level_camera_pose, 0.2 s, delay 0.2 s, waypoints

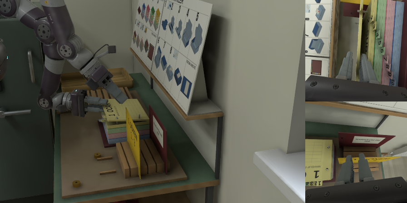R -106 417 1079, 66 75 -4, 31 -32 -89, 16. L -189 516 1263, 99 7 -16, -5 99 10, 20. Base. Camera 1391, -1 37 93, 100 2 0
R474604520566575496531468411016 L453629566599507484495599510020 B500500500

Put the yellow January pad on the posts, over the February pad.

R476605515558578477489480403016 L451629568599505484496600508017
